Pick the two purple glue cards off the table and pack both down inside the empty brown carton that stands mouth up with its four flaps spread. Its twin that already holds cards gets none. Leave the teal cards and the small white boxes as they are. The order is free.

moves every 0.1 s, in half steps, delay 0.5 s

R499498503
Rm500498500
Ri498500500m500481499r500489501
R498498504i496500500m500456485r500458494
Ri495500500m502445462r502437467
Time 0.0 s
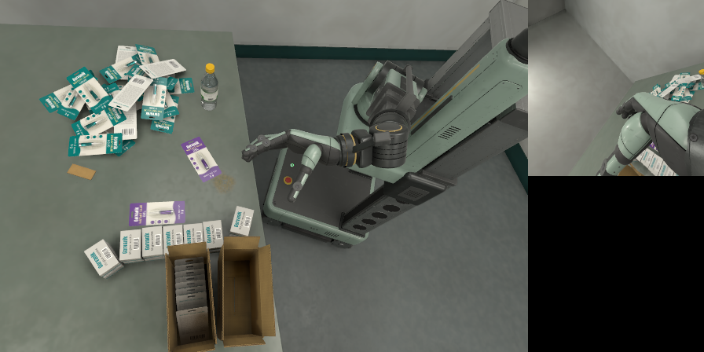C563 R528627313431523432431507572096t515488623i521606624m504606625r487607622e594628347

Rm502459456r503450448
Ri498500500m502483469r502478458
Rr501496479
Rm500499494r500499493
Ri499500500m500500496r500500495
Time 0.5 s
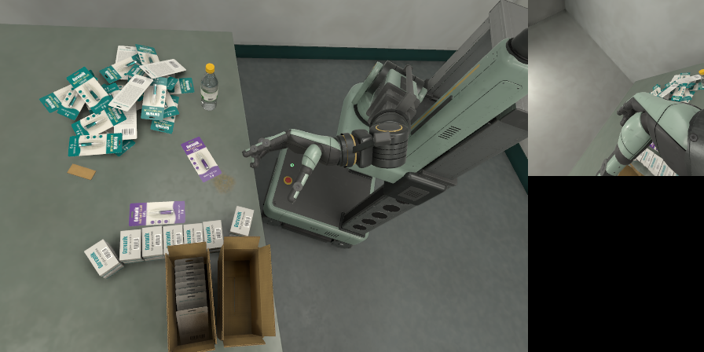C563 R528626313430523432431507572086t515488623i518605624m504572617r487577620e594628347

R497504507t500503501i500496501
R494512513502500496500t500505501r500501498
R486532527507502493500t500504501i500496501
R477552543511504488500t500504501i500497501
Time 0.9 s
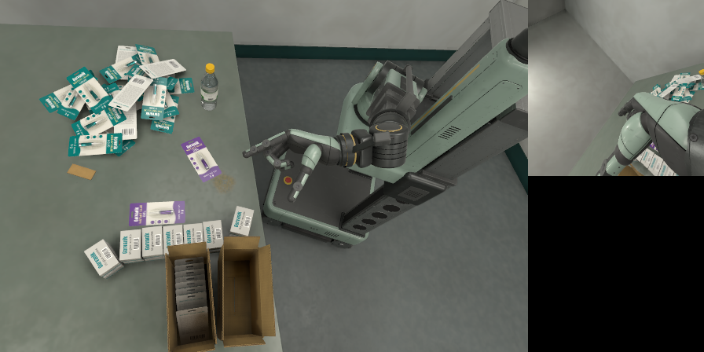C563 R528626313430523432431507572072t515488623i516605624m506544578r490540571e594628347

R469576560514504484500t500504501i500494501m500500499
R460596575518506479500t500509502i500490502m500500497r500500497
R456610584521506477500t500501500i500499500m500499500r500500499
R453614586523508476500i500504499m500500501r500500501
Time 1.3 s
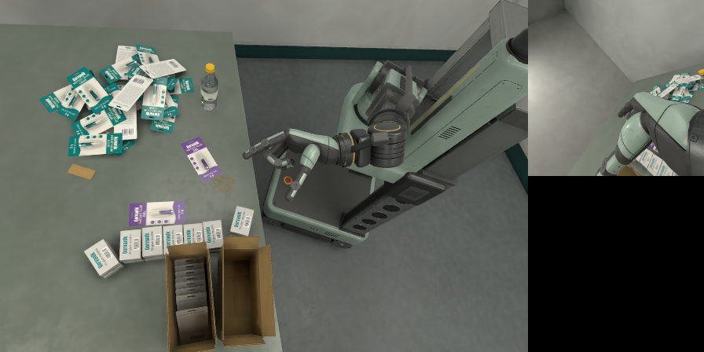C563 R527628314431525432432507573066t515492624i515601625m506544575r490540566e593629348

R453616586521506477500
R453616586521506477500r500500501
R455618587521506477500
R455618587521508477500
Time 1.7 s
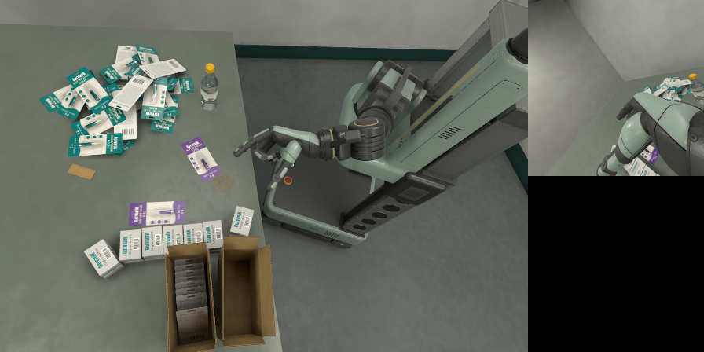C563 R522642325432537437434507575056t515498626i515593627m506544573r490540565e590634354

R454618585521508480500
R453618584521506480500
R455620583519506481500
R455620583518506479500
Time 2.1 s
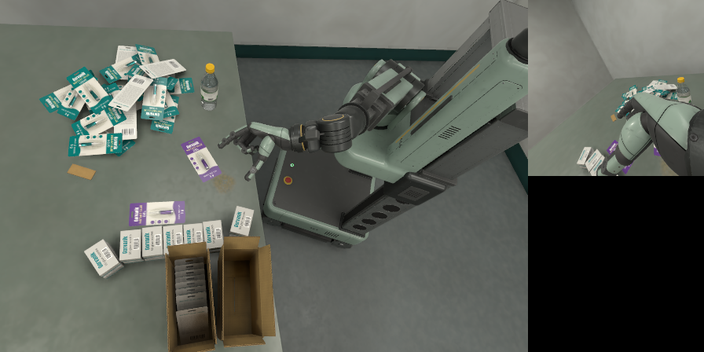C563 R514664340436554445438506578061t515495625i515599625m506544574r490540566e582645363

R457622581516506480500
R457624579516506480500
R461626574515506483500
R464622567514506484500
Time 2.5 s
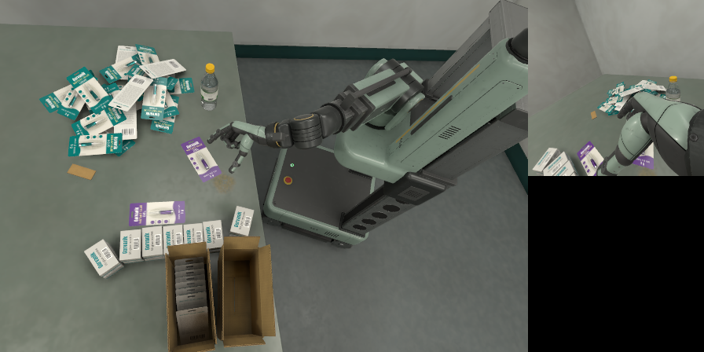C563 R506686355442568455441503581061t515495625i515599625m506544574r490540566e574657371

R471612556511504488500
R479596542508502490500
R488574526506502494500
R494550513
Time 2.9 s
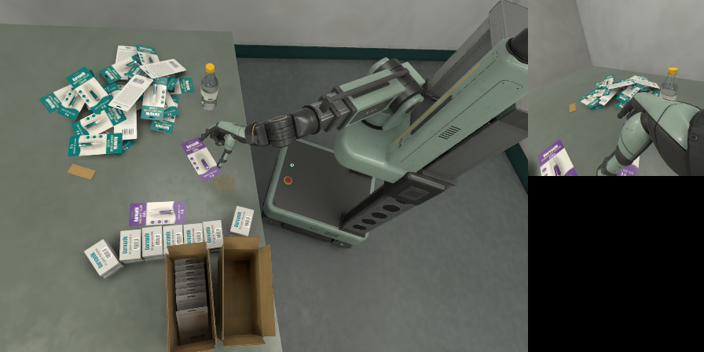C563 R498711371450579465444502583061t515495625i515599625m506544574r490540566e562674380

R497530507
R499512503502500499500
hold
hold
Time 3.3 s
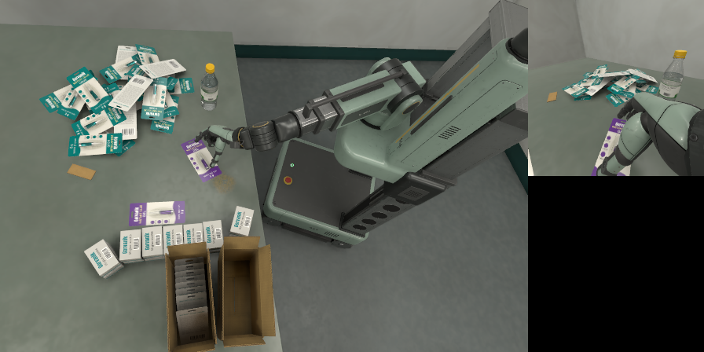C563 R494728378454583470446500584061t515495625i515599625m506544574r490540566e558684383

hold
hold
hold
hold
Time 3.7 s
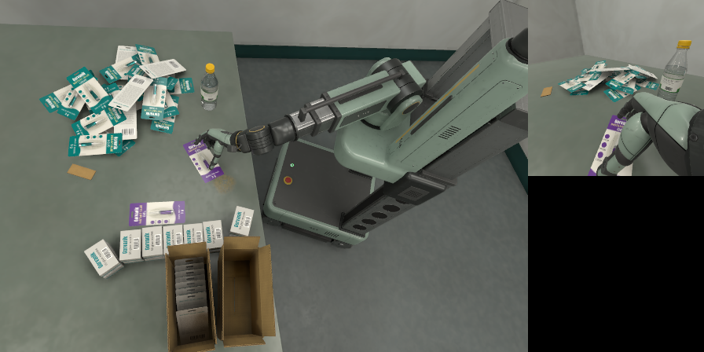C563 R493734379454584471446500584061t515495625i515599625m506544574r490540566e556690384

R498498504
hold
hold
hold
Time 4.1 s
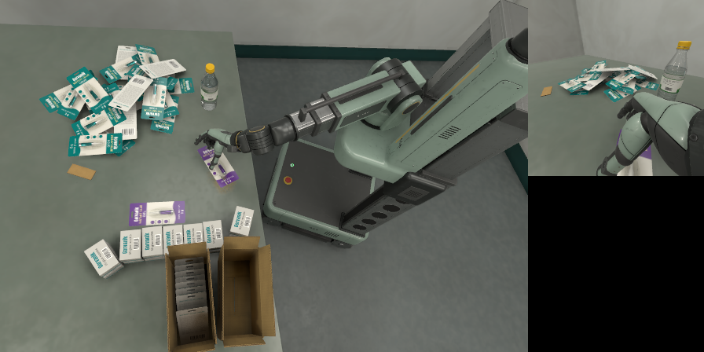C563 R494734379455584471446500584061t515495625i515599625m506544574r490540566e556690384

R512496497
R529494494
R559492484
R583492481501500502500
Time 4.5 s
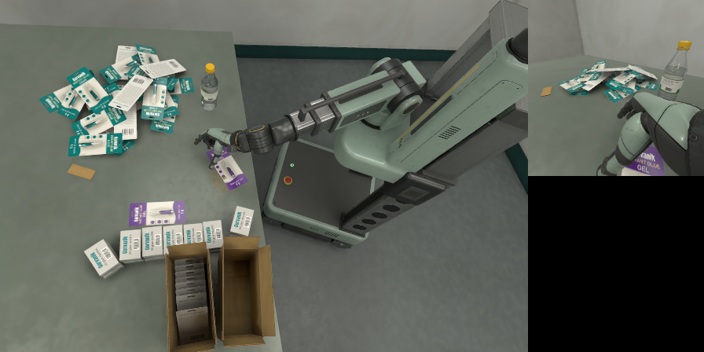C563 R493733380455584471446500584061t515495625i515599625m506544574r490540566e556689384

R595494478500498500500
R589500480
R564508486
R538516493499498498500
R515514498
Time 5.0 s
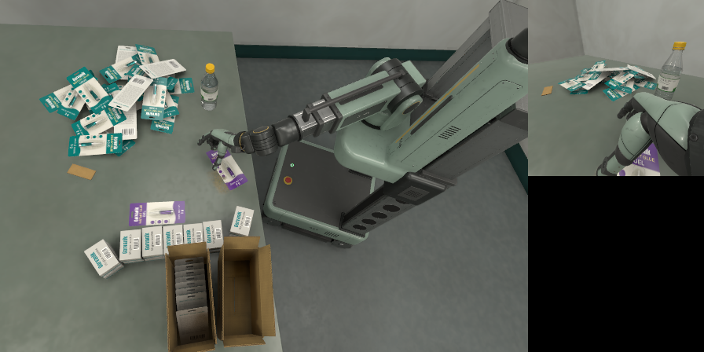C563 R498733378454584471446500584061t515495625i515599625m506544574r490540566e560689383

hold
hold
hold
R499506503
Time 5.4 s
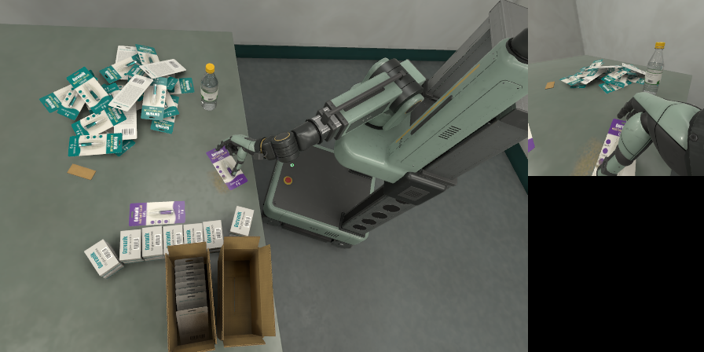C563 R513733374454584471446499584061t515495625i515599625m506544574r490540566e574689381

R499516503
R501530502
R500538500
R501540502
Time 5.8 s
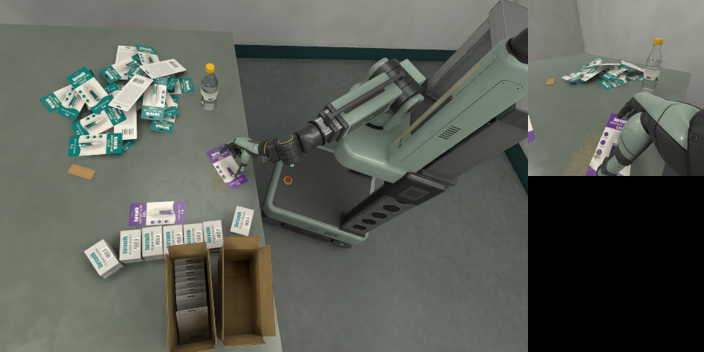C563 R515735374455584471445500583061t515495625i515599625m506544574r490540566e576690382

R499534503
R499526503
R498516501
hold
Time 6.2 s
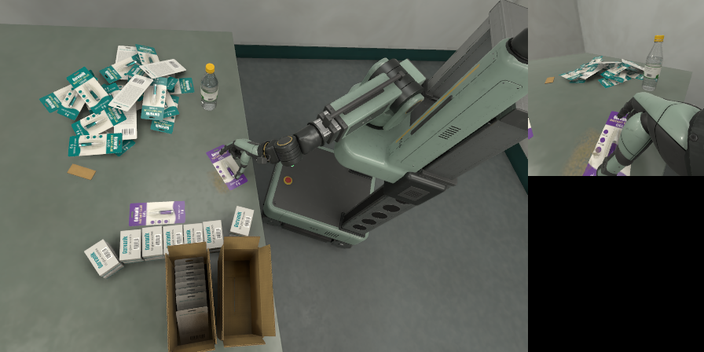C563 R515738374455584471445500583061t515495625i515599625m506544574r490540566e576692382

Rt498500500
R498504501
Ri499500500
R498504501500500500500t497500499
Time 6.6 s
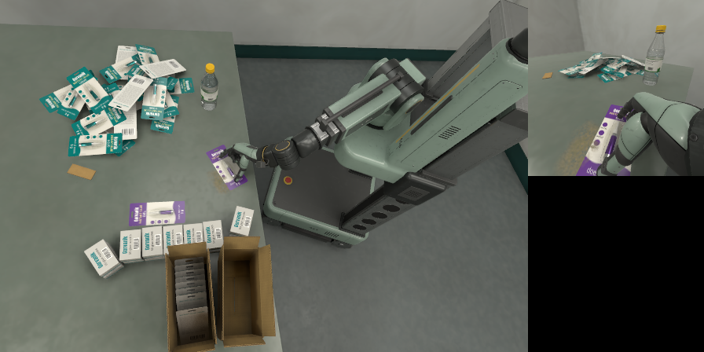C563 R515744374455584470445500583062t517494625i515599625m506544574r490540566e576697381

Rt497501499i499498500
R498502501t498504500i499494500
R498500501t498508500i499491500
R498498501i499493500
Ri499493500
Rt499504501i500496501
R498500501t499508501i500491501m500500498r500500498
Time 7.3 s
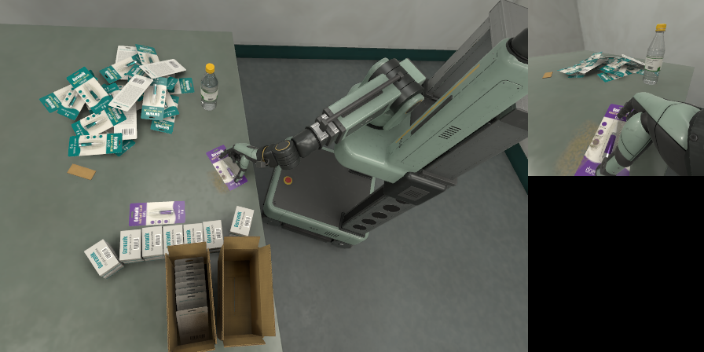C563 R516744374455584470445500583062t517494624i516599625m506544574r490540566e576697382

Rt499510501i500490501m500500497r500500497
R498498501m500500497r500500497
R497490499t499509501i500491501m500500497r500500497
R498474497t500508501i501492501m500500497r500500497
R497446488497502499500t501507501i501493501m500500497r500500497
R498418475495502496500m500500497r500501498
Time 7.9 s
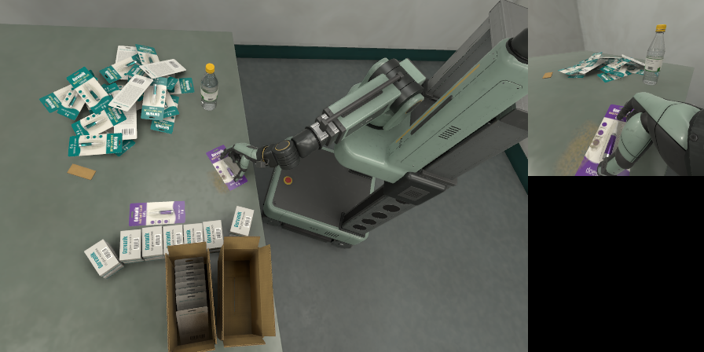C563 R515744374455584470445500583055t516499624i515594625m506544574r490540566e576697382

R498396452491502494500i500494501
R497382431486502490500t500506500r500501499
R497380412484502486500
R499380401482502483500
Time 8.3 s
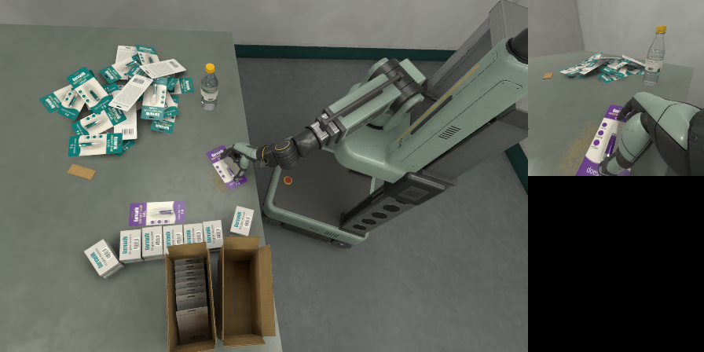C563 R515742374455584470445500583054t515500624i515593625m506544570r490540562e576696381

R500384394481502481500
R500388391481502481500
R499392390480502479500t501505501r500500501
R501396386479502478500
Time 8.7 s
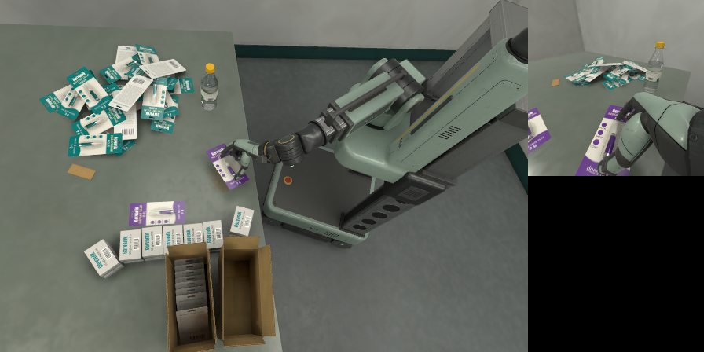C563 R515726366458584467446505584053t516500625i515593626m506544567r490541560e574682376

R500398384478504476500
R502402379478504476500
R502406379478504476500
R502410376477502474500
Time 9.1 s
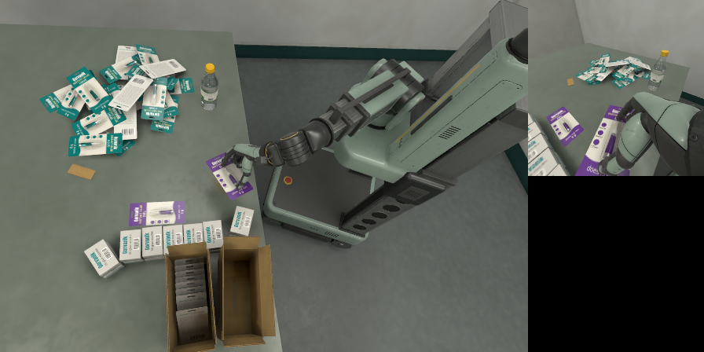C563 R515706348466585459449520584052t516501624i515592626m506544567r490542559e568663363

R504412375477502474500
R505416372477502472500
R508422370476504470500
R510428369474504467500
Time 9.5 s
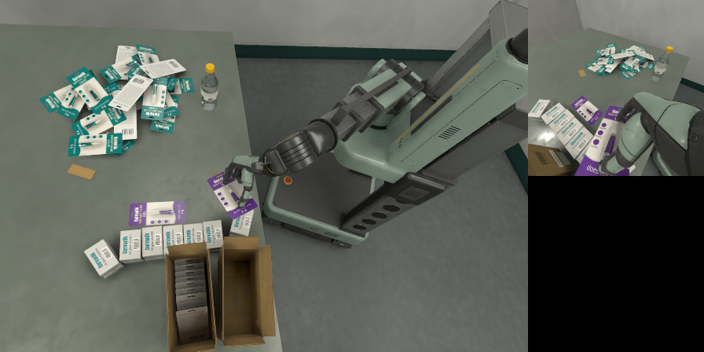C563 R516688327476583449455537581052t516501625i515592626m506544567r490542560e561644348

R512440369473504465500
R516454374473504465500
R515470392475502468500
R516486412480502472500
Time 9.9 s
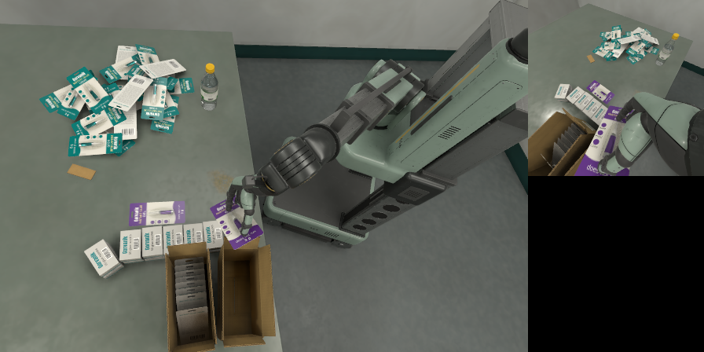C563 R518672304488578439463554576051t516501625i515591626m506544567r490542560e553628332

R512500440484502479500
R508508464490502485500
R502508485
hold
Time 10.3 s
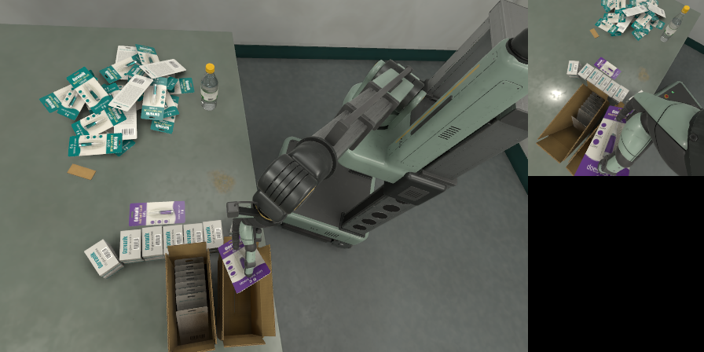C563 R521660277502568427480572566051t517501625i515591626m506544567r490542560e543615313

hold
hold
hold
R499498503
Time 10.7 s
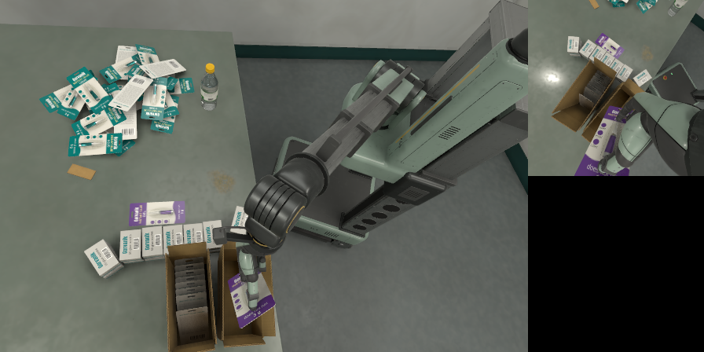C563 R523659267509561422490579561051t517501625i515591626m506544567r490542560e540616308

R499502503
R499512503
R500530504501500497500
R500550504
R500572504502500496500
R500588504504500495500
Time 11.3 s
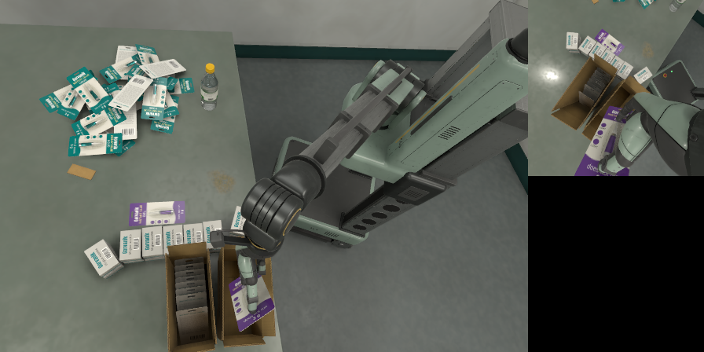C563 R523660266510561421491580560051t517502625i515591626m506544567r490542560e539616308

R500598504505500497500
R500602504506498499500
R502604503506498499500
R501604502507496500500
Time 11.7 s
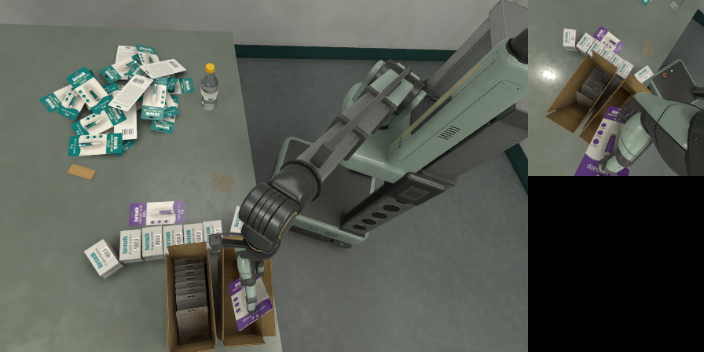C563 R523666266510561421492579560050t517502625i515591626m506544567r490542560e539621308

R500604500506496501500
R500604500505496504500
R500600500506496506500
R498596501507496507500
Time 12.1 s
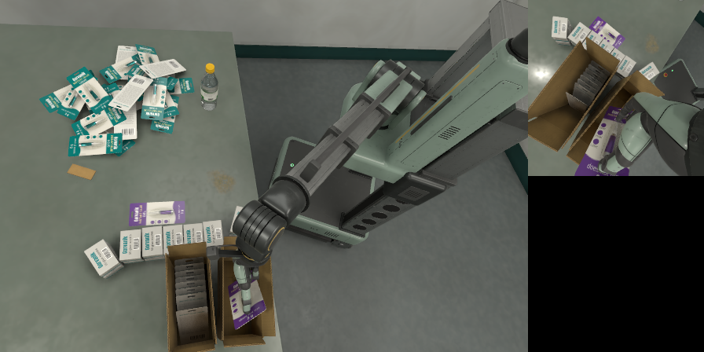C563 R524684266512563423493578563050t517502625i515590626m506544567r490542560e539635308

R498586501507494507500
R500576500506494506500
R499562498503496505500
R499550498503496505500
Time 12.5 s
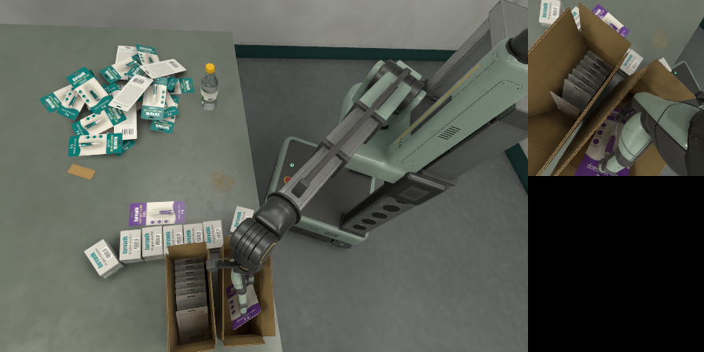C563 R524703266513566426491575565050t517502625i515590626m506544567r490542560e539651306

R500538500
R500524500502498503500
R501512502
R498504501
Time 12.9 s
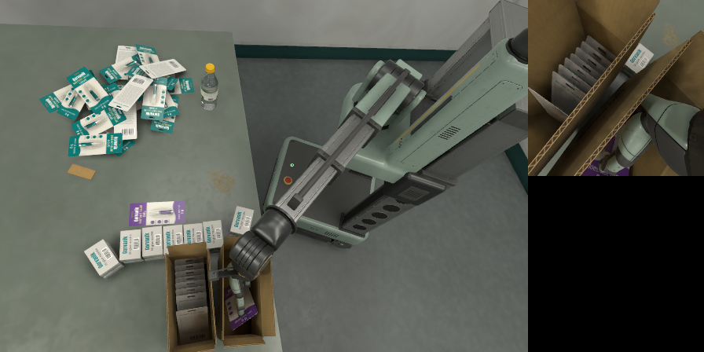C563 R524719266513569429485572567050t517502625i515590626m506544567r490542560e541664304

hold
hold
hold
hold
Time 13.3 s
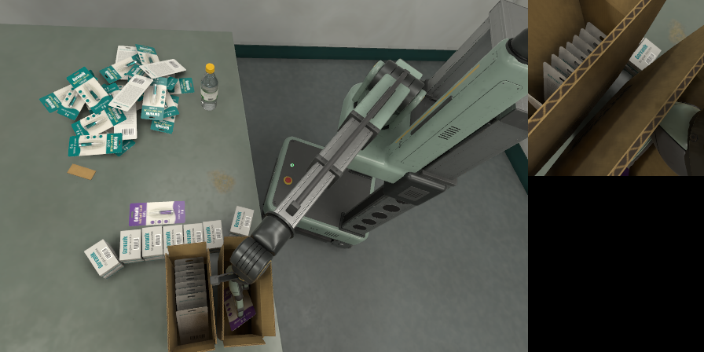C563 R524725266513570430483571568050t517502625i515590626m506544567r490542560e541671303

Rt500502500i500499500
Rt500499500i500501500
R499496503
Ri500501500
Rt500499500i500501500
R499498503t500498500i500501500
Rt500494500i500506500
Rt499492499i500508499m500500503r500499503
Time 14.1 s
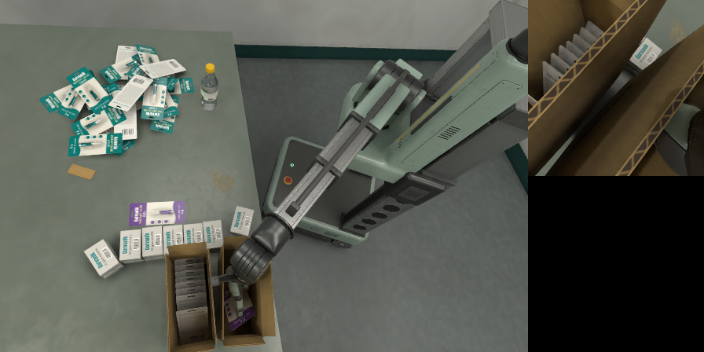C563 R524726265512570430482571568051t517501625i515591626m506544567r490542560e541671303

Ri500507499m500500505r500499504
Rt499497500m500500506r500499504
Rr500500503
Rr500500502
